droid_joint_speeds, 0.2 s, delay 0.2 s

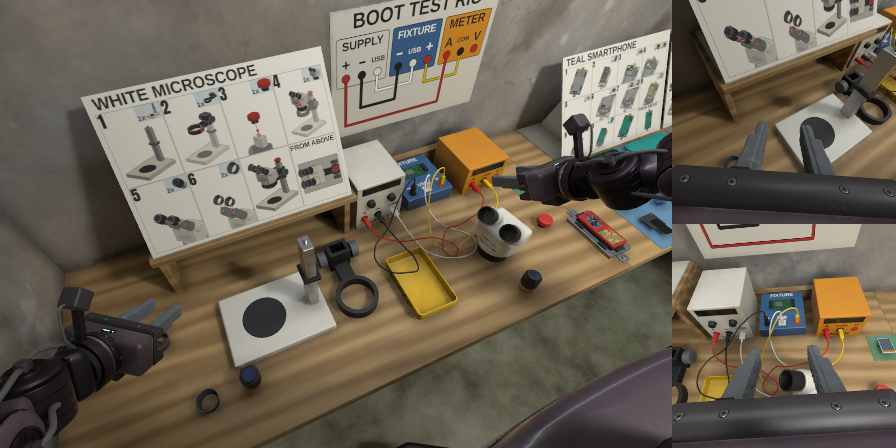R joints 122 95 -112 137 -57 -26 -58, 497 -310 259, 79 4 -61, 5 -100 0, 50. L joints 82 106 -85 119 -34 18 -103, 488 360 229, 66 -47 -59, -58 -82 0, 35. Torso joints 704. Base. Camera 129 204 762, 60 -24 -77, -38 -92 -1

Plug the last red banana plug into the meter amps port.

done
